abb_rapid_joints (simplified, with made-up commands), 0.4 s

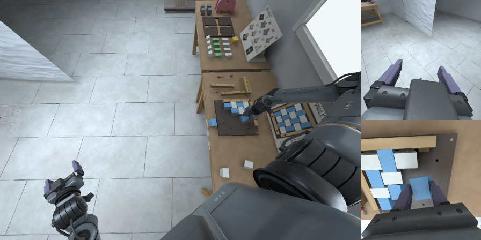R joints -16 90 -46 89 -29 1 27, 191 -621 99, 0 0 -100, -89 46 0, 47. L joints -21 25 5 130 10 -50 13, 485 391 356, 86 25 -44, 20 -97 -17, 94. Torso joints 578. Base. Head -36 69. Camera 205 -33 926, 29 -21 -93, -59 -81 0
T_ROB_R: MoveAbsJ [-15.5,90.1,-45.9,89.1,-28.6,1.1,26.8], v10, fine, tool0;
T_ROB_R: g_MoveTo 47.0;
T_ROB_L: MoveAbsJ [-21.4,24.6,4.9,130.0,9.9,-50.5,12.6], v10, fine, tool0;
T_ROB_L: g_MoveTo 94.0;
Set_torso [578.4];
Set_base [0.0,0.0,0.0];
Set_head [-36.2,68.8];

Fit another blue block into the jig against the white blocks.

T_ROB_R: MoveAbsJ [-13.1,86.1,-43.7,83.1,-33.0,1.9,30.7], v60, fine, tool0;
T_ROB_R: g_MoveTo 37.1;
T_ROB_L: MoveAbsJ [-21.4,24.6,4.9,130.0,10.0,-50.5,12.5], v10, fine, tool0;
Set_base [0.0,0.1,0.0];
